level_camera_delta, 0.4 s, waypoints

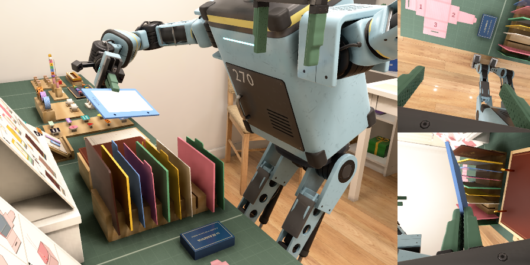R -234 280 1002, 35 30 -88, -42 89 14, 4. L 134 104 598, 0 100 1, -49 0 87, 110. Base. Camera 506, 0 38 93, 100 0 0

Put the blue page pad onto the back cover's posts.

R493588499490531463497 L500500500500500500500 B500500500
